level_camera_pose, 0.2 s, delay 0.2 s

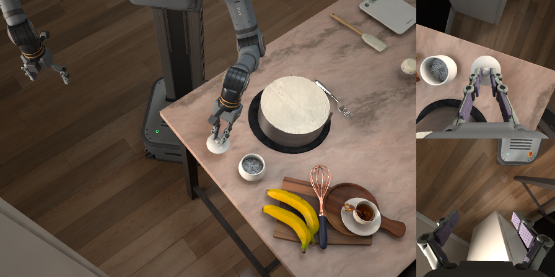R -544 1092 813, 0 100 0, 99 0 -14, 106. L 26 1136 615, -19 94 -29, -83 0 55, 19. Camera 1245, -1 88 47, 100 1 0
R364773453500600500599500486106 L507784404481594471417500555019

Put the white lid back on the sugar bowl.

L521781395481594471416500555000
